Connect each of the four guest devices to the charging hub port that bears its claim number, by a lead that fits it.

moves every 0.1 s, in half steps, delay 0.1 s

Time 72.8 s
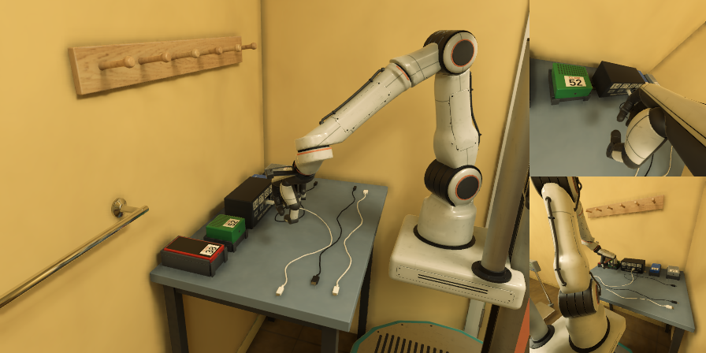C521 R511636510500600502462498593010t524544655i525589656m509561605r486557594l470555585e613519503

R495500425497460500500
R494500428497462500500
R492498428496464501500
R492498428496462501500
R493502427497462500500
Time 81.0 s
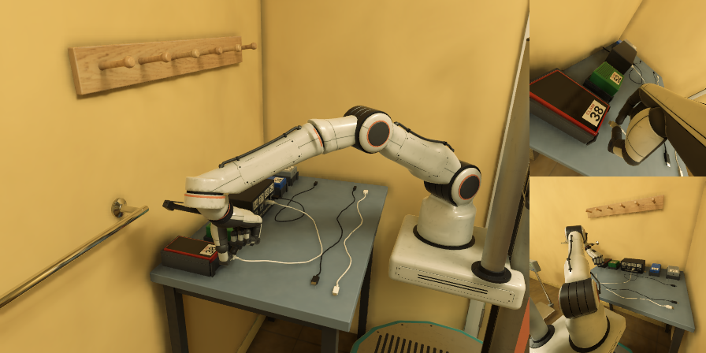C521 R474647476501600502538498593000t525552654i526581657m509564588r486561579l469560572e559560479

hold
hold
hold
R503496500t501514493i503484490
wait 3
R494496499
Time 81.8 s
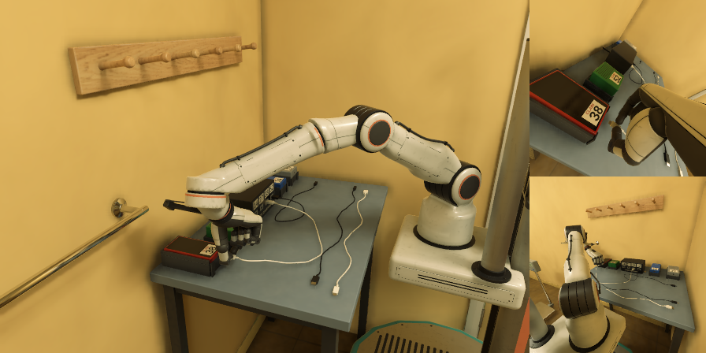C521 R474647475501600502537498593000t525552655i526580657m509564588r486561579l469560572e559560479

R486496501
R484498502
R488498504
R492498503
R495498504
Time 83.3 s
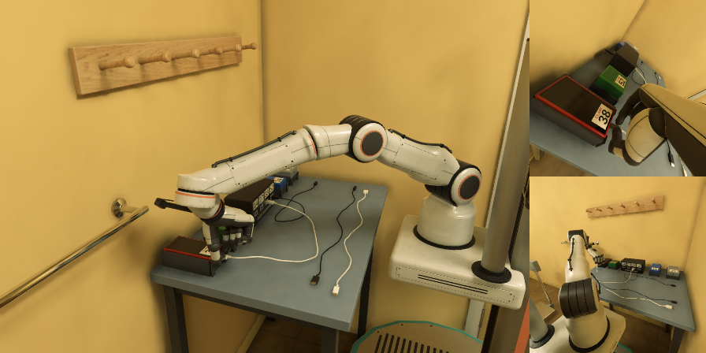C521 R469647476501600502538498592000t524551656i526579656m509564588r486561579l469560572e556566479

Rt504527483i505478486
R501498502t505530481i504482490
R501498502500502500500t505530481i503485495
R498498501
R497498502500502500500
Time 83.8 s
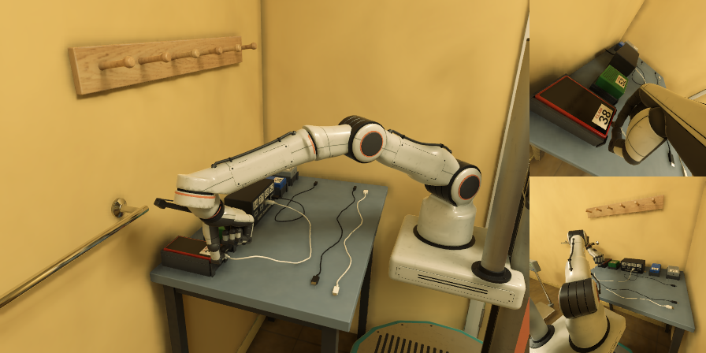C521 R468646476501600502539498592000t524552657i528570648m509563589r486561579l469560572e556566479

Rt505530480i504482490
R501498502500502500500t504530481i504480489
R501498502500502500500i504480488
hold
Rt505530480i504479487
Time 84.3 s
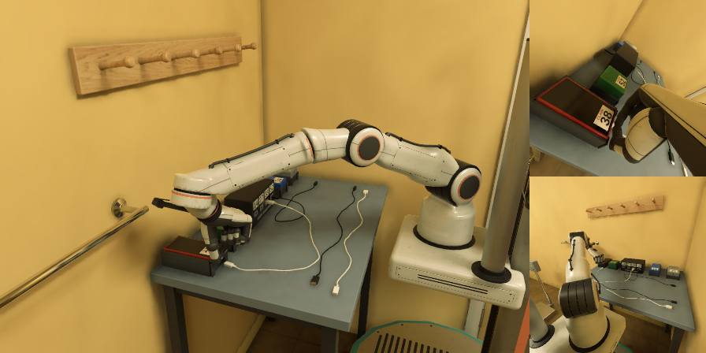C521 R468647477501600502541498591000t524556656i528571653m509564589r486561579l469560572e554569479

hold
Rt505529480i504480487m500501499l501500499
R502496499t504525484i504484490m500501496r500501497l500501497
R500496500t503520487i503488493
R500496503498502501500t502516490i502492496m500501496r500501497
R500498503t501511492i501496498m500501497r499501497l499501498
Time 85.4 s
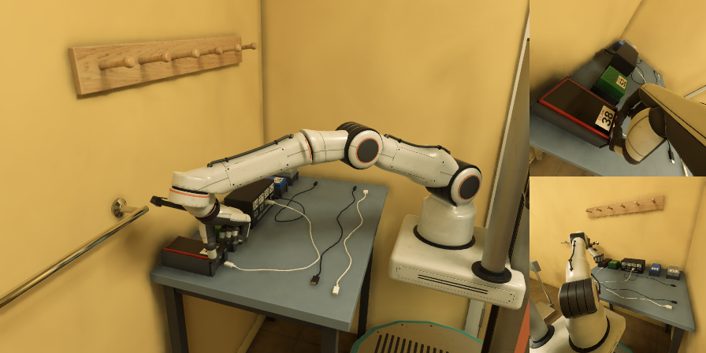C521 R466646476500600501541499591000t524555654i528574654m509565586r486562577l468560571e554570479

R501500504t502513493i501491495m500498507r500498505l501498505
R504500502t501499498i500503500m500499507r500498506l501498505
R506500501t501488501i498514502r500499506l500499505
R506500501t501486502i498517503m500497507r500499506l500500505
R507500499t500488503i498514503m500498506r500501505l500501504
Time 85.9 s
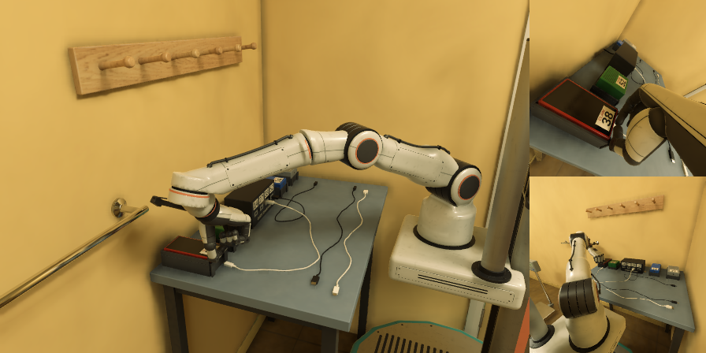C521 R467646477500600502542498591000t524552653i526581655m509562598r486558588l469557579e554570479

Rt500492501r500500503l501500502
R507490499i499501500m499502504r500500503l501500502
R509482498t501498500i500499500r500499502l501499501
R521474494500496500500t500501500l501499501
R537470489498492501500t500503500r500499501l501499501
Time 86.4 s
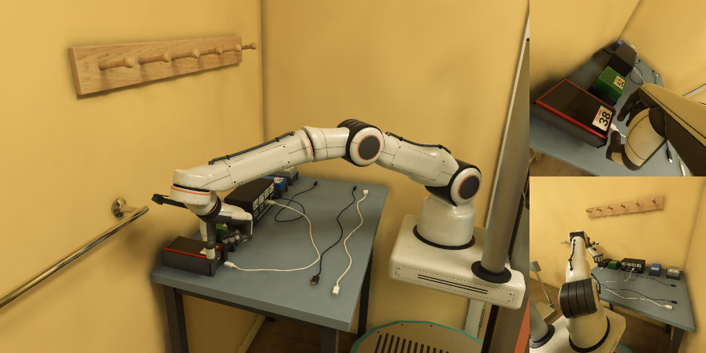C521 R468644476500600501542499591013t525541655i525590657m509561605r486558593l469557583e554568479

R552474482498492501500
R560482479
R551492480499498498500
R537496489
R521498494
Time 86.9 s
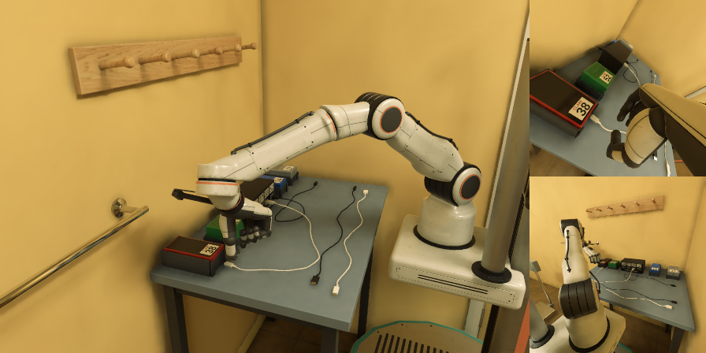C521 R481640471499600500537500593011t524544655i525590657m509561605r486557594l470556584e565552479

R510498497
hold
hold
hold
hold
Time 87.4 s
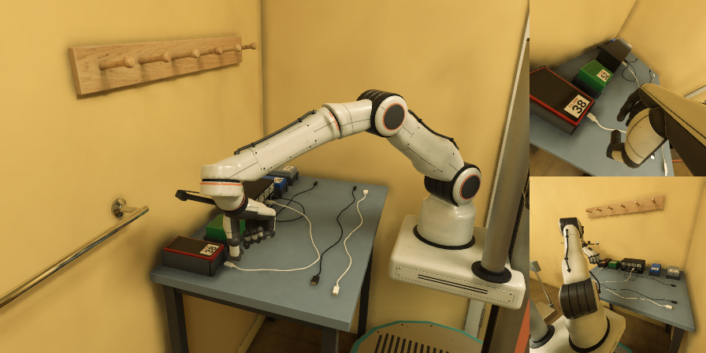C521 R482640470500600500537500593011t524544655i525590657m509561605r486557594l470556584e566551479

R491502505503500500500t500501500i500498500
R479506512504500499500t500503499i500496498m500500499r500500499
R462514520508500497500t500501500i500498500m500500501r499500500
R450518524508500497500t500503498i500496498m500501500r500500499
R459524519506500498500t501508497i501491497m500500496r500500496l500500497
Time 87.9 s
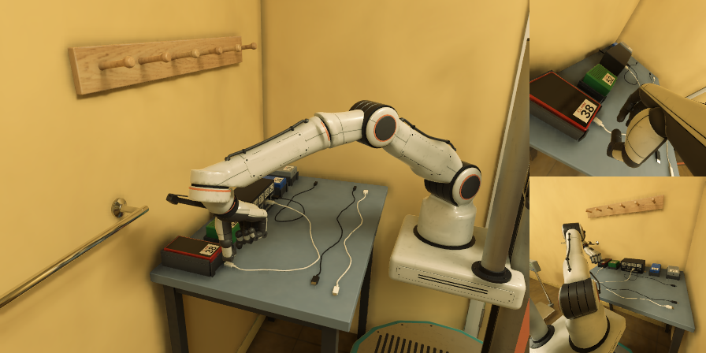C521 R476642473502600504537495593008t524546654i525588656m509561605r486557594l470556584e562557478

R477526513t500501500i500498499m500501500r501500500l500499500
R488522507t500497502i500503502m500500502r500500501
R494516505l501500502
R498506501501500502500
Ri499501500
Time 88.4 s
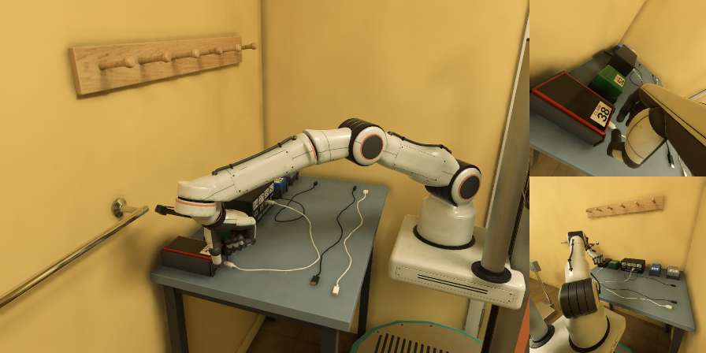C521 R470648476503600506538493592008t524546655i525588657m509562605r486557593l470555584e556567478

hold
Rt500505500i500497500
Rt500506500i501495500
hold
Rt500503500i500495500
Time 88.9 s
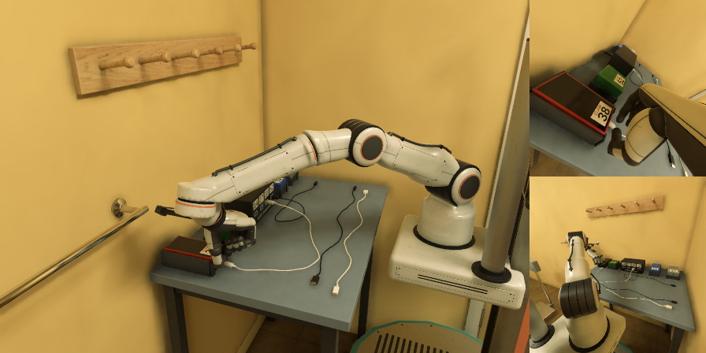C521 R470648476503600507538493592002t524550655i526585657m509561605r486557594l470556584e555568477

Rt500502500i500495500
Rt500502500i500495500
Rt500503500i501495500
Rt500504500i501495500
Rt500504500i501495500
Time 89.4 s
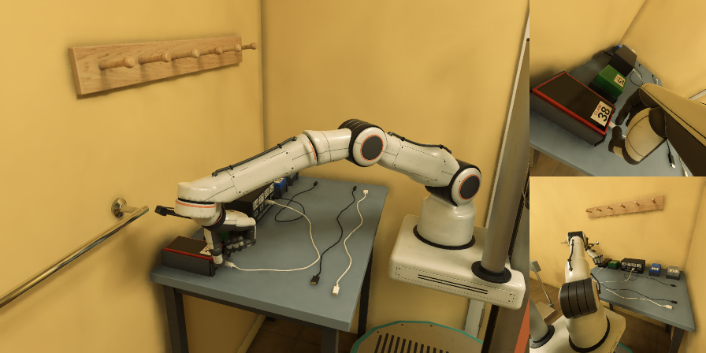C521 R470648476503600507538493592000t525554655i526578657m509561605r486557594l470556584e555568477

Rt500504499i500497499
Rt500500499i500499499
R498498501500504500500t501506497i501493496m500500498r500500498l500500499
R497496502500508500500t501510495i502489494m500499495r500500496l501500496
R496496501500510500500t501512494i502487493r500500496
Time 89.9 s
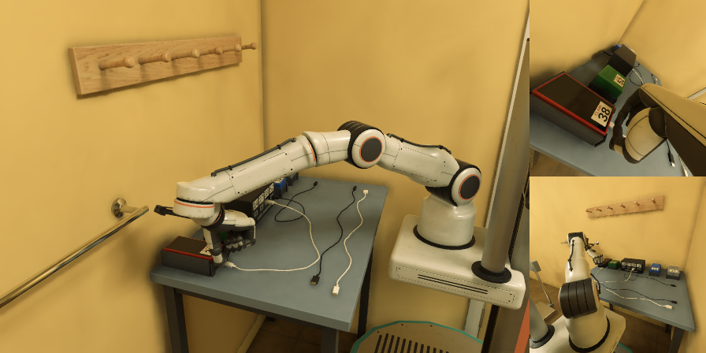C521 R470648476503600507540493592000t525557654i527574656m509561604r486557593l470556584e555569477

R496496501498508501500t501507497i501493496m500500495r500500496l501501496
R495498504t501502499i501498499m500500495r500500496l501501496
R497498505500500500500t500500499i500500499r500500496
R498502504500494500500m500500496r500501496l500501497
R498502504500492500500t500500499i500500499m500501497
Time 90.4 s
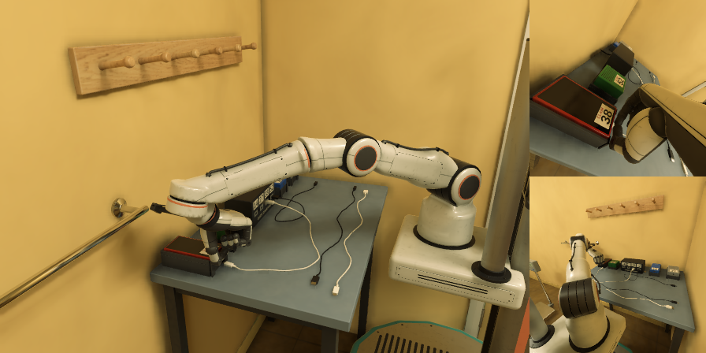C521 R468648477503600506543493590000t524557654i527574656m509561596r486557586l471557577e552574478

R498498504m500502499r499502499l500501500
R495498504501504502500m500501501l500500501
R495496504501508502500t501505498i501495497m500500502r499501501l500499502
R495496504500508500500t503510496i502490495m500500502r500500501l501499501
R500498503500506500500t503504498i501496497m500500503r500500503l501499502
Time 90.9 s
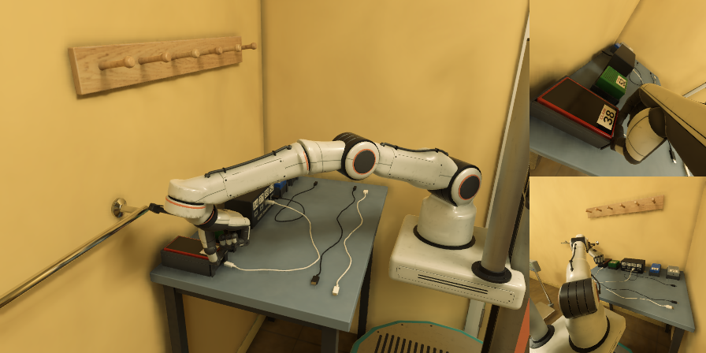C521 R467648477503600507544493590000t523558653i527575656m509562596r486559585l469557578e552576478

R504500502t501492501i499508500m500500503l501500502
R508500501t501484502i498516501m500500503r500500503l500499502
R508500501t501483503i498516502m500500503r500500503l500500502
R507500499t501485503m500500503r500500503l500500502
Rt502489503i499502500m500500506r500500503l501500502
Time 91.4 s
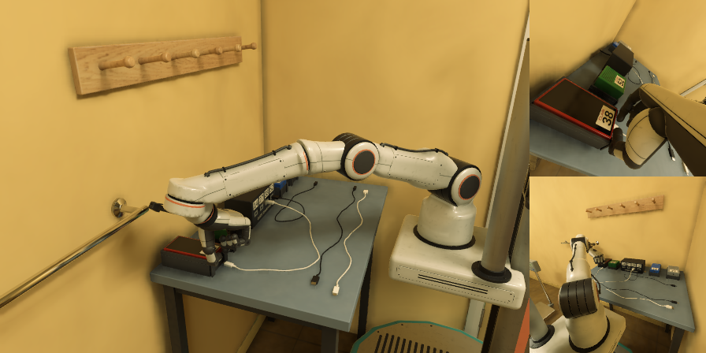C521 R467647477502600506545493589007t523548652i525590657m509562600r486558589l469556581e551577478

Rt503491503r500500503l501500502
R506502501t503493504r500499502l501500502
R507494499r500499502l500500502
R512486499499500498500t503494504l500499502
R523480494496494501500t503497503
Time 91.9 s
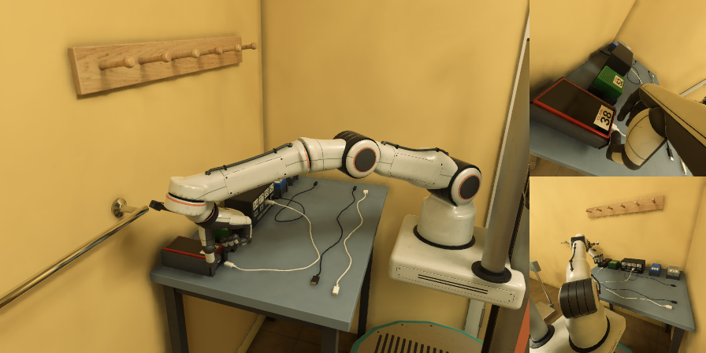C521 R468646476503600506545493589015t524540655i525591657m509562605r486557593l470556584e552575478

R537472492492490503500t500502500
R549472484492490503500t499505498
R560482479494492502500t498505498
R555492480497494502500
R539494488
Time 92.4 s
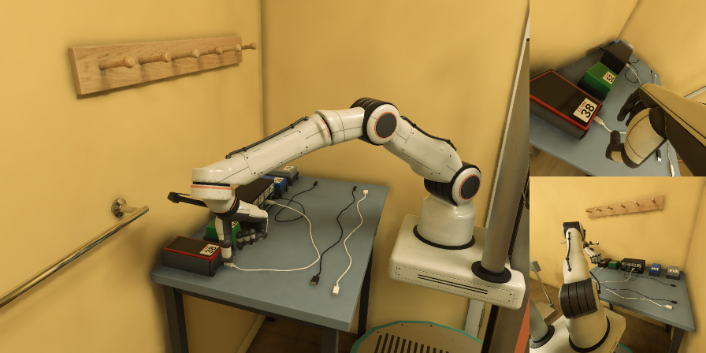C521 R479642472500600500538500593013t525543655i525591657m509562605r486557594l469555585e563555479

R523496494
hold
R503498500
hold
Rt500498500
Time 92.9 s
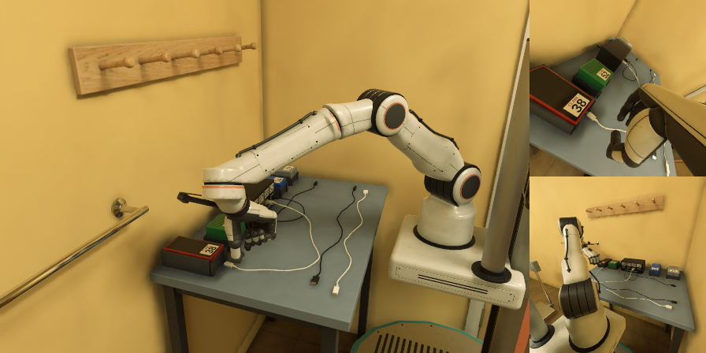C521 R483641471499600500537500593012t524543655i525591657m509562605r486557594l469555585e567550479

R495500504i500500499
R483502508503500498500t501505497i501494497m500500498r500500498l501501498
R467506516505500496500t500503500i500498500m499500500r499500500l501500500
R452510523508500497500t501506498i501496499m500500499r500500499l501500499
R455516520509500498500t501513495i502489495m500500496r500501497l500500497
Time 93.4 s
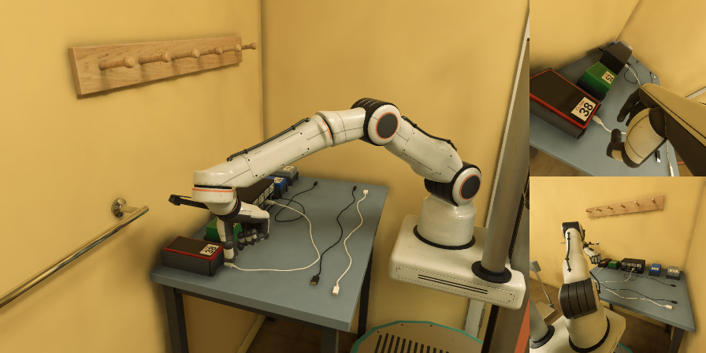C521 R477642473502600503537497593008t525546654i525588656m509562605r486557593l470555584e563555478

R468522515t500501500i500499500m500500501r500500501l501500500
R482522509t500505498i501494498m500500498r500500498l500500499
R491518505t499492504i498508504m500500503r500500502l500500502
R497512502m500500502
Rr500500502
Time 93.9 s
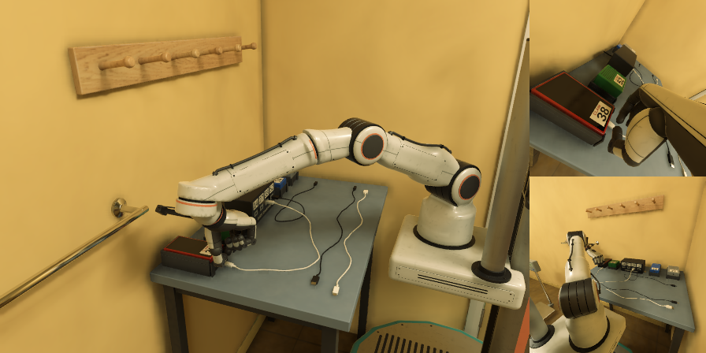C521 R470648476503600506537493592002t525550653i526585655m509562604r486557592l470556583e556567478

R503498500500500500500i500502501l501500501
Rt500503500
Rt500507500i501496500
Rt500506500
Ri500496500
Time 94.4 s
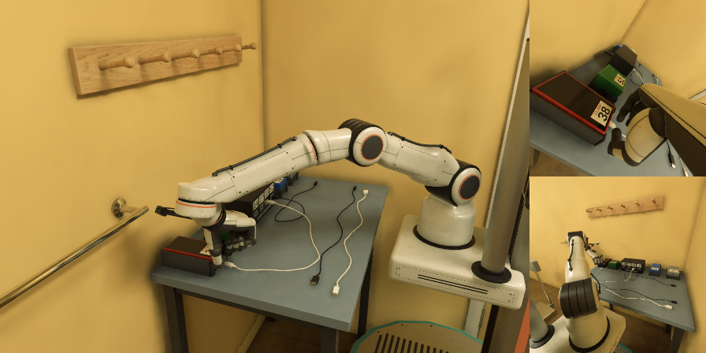C521 R470648476503600506537493592003t524550655i525587657m509562605r486557594l470555585e555568478

Rt500502500i500496500
Ri500496500
Rt500502500i500496500
Rt500503500i500496500
Rt500504500i501496500
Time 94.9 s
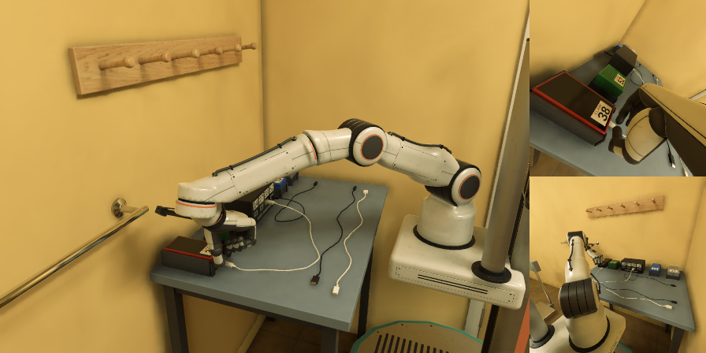C521 R470648476503600506537493592000t524554655i526582657m509562605r486557594l470555585e556568478

Rt500504500i501496500
Rt500504500i501496500
R501496502500502500500t500502498i500497498
R498496501500506500500t502511493i502489493m500500497r500500497l500500497
R496496501500508500500t503521488i504480487m500499495r500500496l501500496
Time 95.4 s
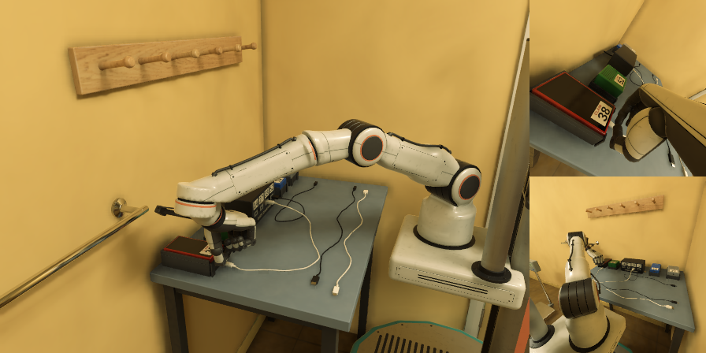C521 R470648476503600506539493592000t524558654i527577656m509561605r486557594l470555584e555568478

R494498502500508500500t502515492i503486492r500500496l502501496
R495498504500506500500t502510495i502490495m500500495r500500496l501501496
R495498504498506501500t501504498i501496498m500500495r500500496l501501496
R498498504498502501500t500499500i500501500r500500496l500500497
R497498505500496500500t500497500i500502500m500500496r500501496l500501497
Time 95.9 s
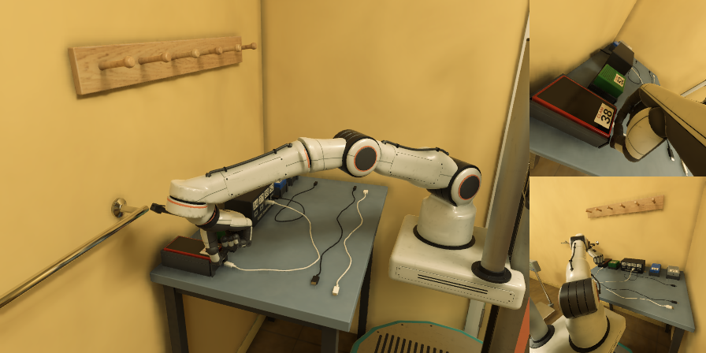C521 R468648476503600506544493589000t525560653i527576656m509561597r486557587l471557578e552574478

R497500505500492500500i500502500m500501496r499501496l500501497
R498502504501492502500m500502498r499502498l500501499
R498500504t502510495i502490494m500501501r499501501l500500501
R495498504500504500500t504520489i504480488m500501501r500501501
R494498505500508500500t505524485i505477484m500501499r500502498l501501499
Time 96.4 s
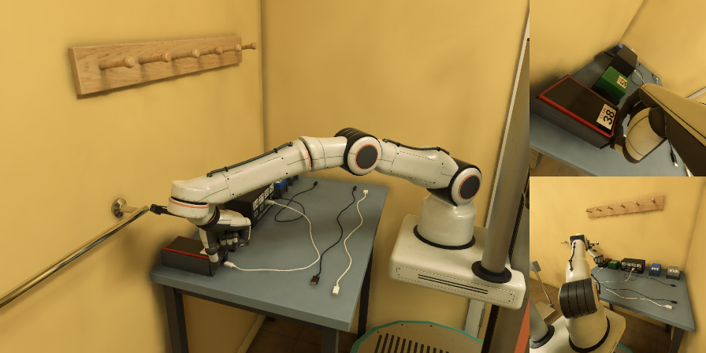C521 R467648477502600506540493591000t524560652i528576655m509563594r486559584l469558576e553573478

R492498503500508500500t504523487i504477485m500501497r500501497l500501498
R497498502500506500500t505518489i504481488m500500499r500500499l500500499
R501500504t503503497i502495496m500500503r500499503l501499502
R507500505t502487502i499509501m500497507r500499505l501498507
R507500505t501482503i498514502m500496508r500499505l500499505
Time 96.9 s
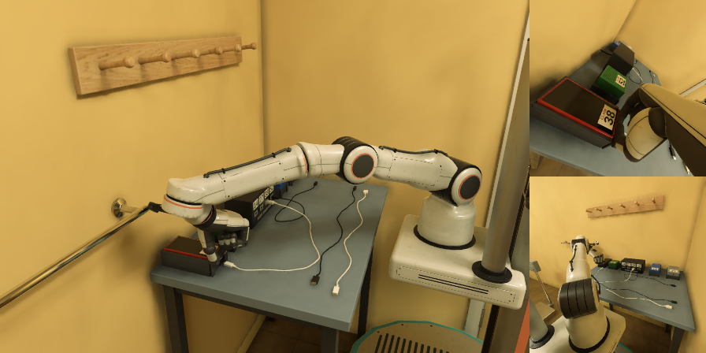C521 R466648477502600506545494589000t523561651i527576654m509563594r486559584l469558576e551579478

R505498503t501480505m499499510r500497506
Rt502483505i498508502m499502506r500498505l500500502
R506504501t503486504i499501500m500502504r500499504l501500502
Rt504487504m500501501l501500502
R506500498t504488504r500501502l501500502
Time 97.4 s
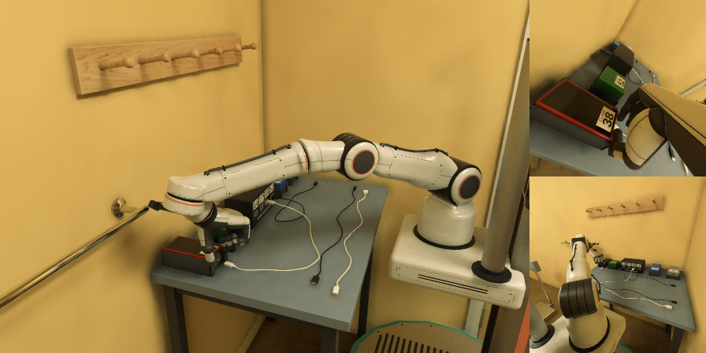C521 R467647477502600506545494589009t523546652i524591657m509562605r486556592l469557582e551577478

R509492498t504488505
R518486496499498498500i500499500l500499502
R530476489494492502500t502491504
R542470482492488503500t500494503
R556476481494490505500t498506499
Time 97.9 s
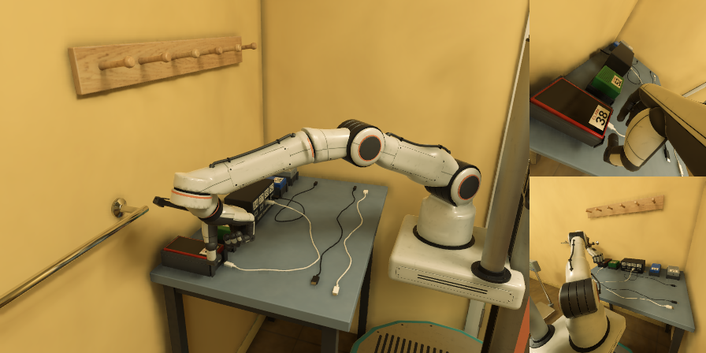C521 R471644475501600503541497591020t527535657i525590657m509562605r486557594l469556584e555568478

R559488481494494502500t498509498
R549492484497496500500
R531496491t499504499
R516498495
Rt500501499
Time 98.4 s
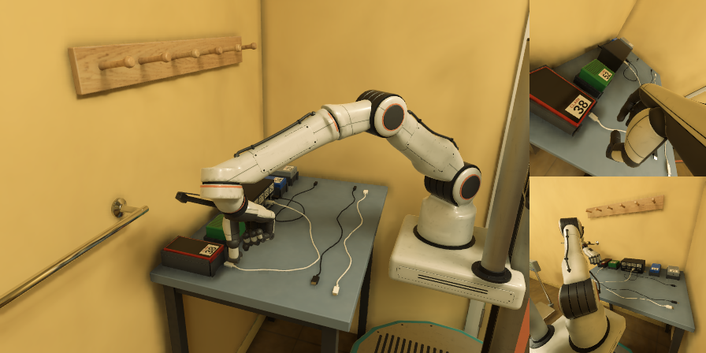C521 R482642471499600500537500593011t525544655i525590657m509562605r486557594l469556585e566551479

hold
hold
hold
R501498502
R491500505503500500500t500501500i500498499l501500500
R476502509504502499500t500505498i501493497m500500497r500500497l501500498
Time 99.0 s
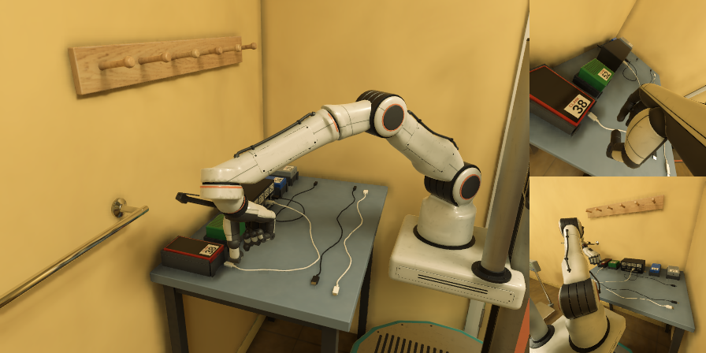C521 R482642471500600500537500593010t525544654i525590657m509562605r486557594l469556585e566551479

R460506514508502497500t500501500i500497499m500500501r499500500l501500500
R449510520508500497500t500506498i501494498m500500498r500500497l500500498
R460518517506500498500t500498501i500502501m500500502r500500502l500500501
R474522513r500500501
R488520507
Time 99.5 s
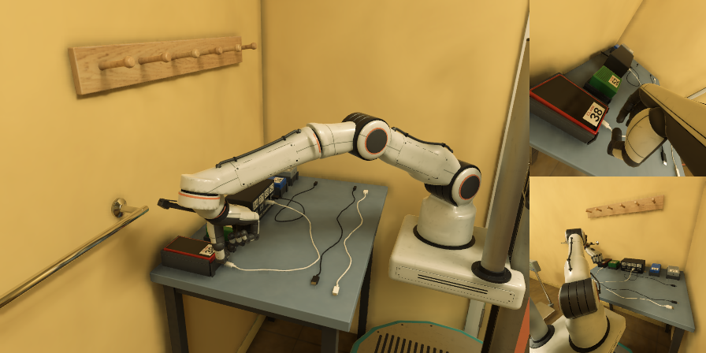C521 R472644475503600506538493592003t525549653i526585655m509561603r486557592l470556583e557565477

R495516504i499501501
R498508501
hold
hold
Rt500503500i500497500
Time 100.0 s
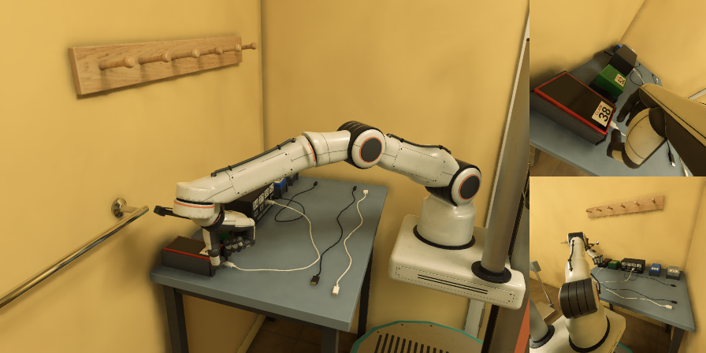C521 R470648476503600506538493592008t524545654i525588657m509561605r486557594l470556584e555569477

Rt500506500i501495500
Ri501495500
Ri501495500
Rt500502500i500495500
Rt500502500i500495500
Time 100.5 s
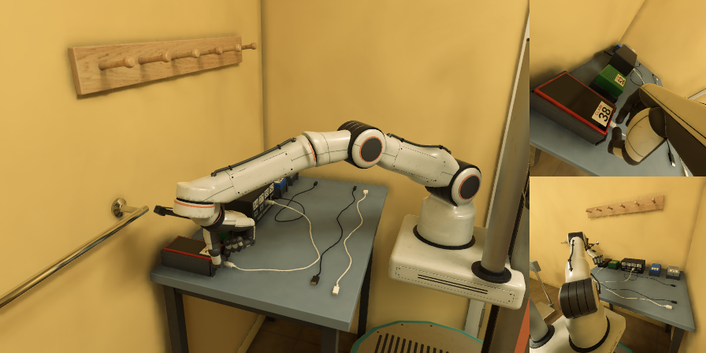C521 R470648476502600506538493592000t525551654i526582657m509561605r486557594l470556584e555569477

Rt500503500i501495500
Rt500504500i501494499
Rt500504500
Rt500504500i500497500
Rt500504500
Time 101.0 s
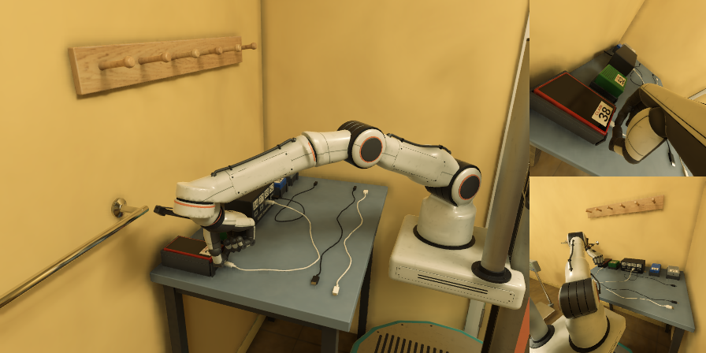C521 R470648476502600506538493592000t525556655i527575657m509561605r486557594l470556584e555569477

R501498502500504500500t500502499i500498499
R497496502500508500500t501505497i501494496m500500495r500500496l501500496
R495496504500508500500t500502498i500496498
R497498502500508500500m500500495r500500496
R497498502500506500500i500498499m500500496r500501496l500501497
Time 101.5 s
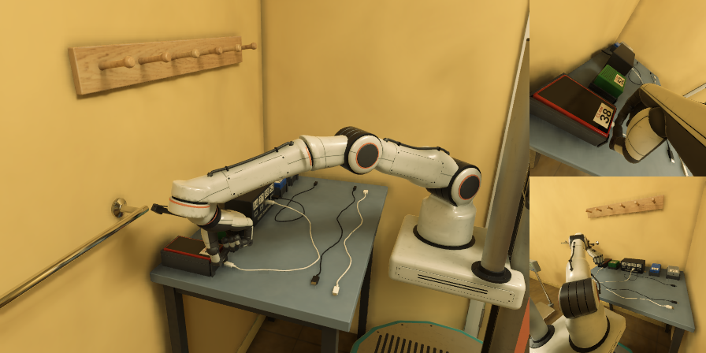C521 R469648476503600506543493590000t524557654i527574657m509561601r486557590l470556581e553573477

R497500502500504500500t500502499m500501497
R497500502500500500500i500499499m500501498l500501498
R498500504500494500500r500501499
R497500505500492500500t501501499
R497502505500494500500t502511495i502490494
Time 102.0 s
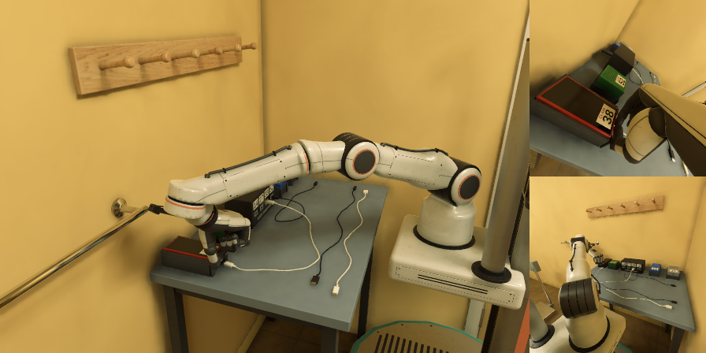C521 R467648476503600506542493590000t523557654i526574657m509562597r486558586l469557578e552576477

R497500505501500502500t503513493i503487492m500500496r499501497l500501497
R495500507501506502500t505522487i505479485
R495498507500508500500t505517490i504482488m500500496r500501496l501501497
R494498505500508500500t505514492i504485490m500500497l500501498
R498500504t504506495i503493494m500500501r500500501l501499501
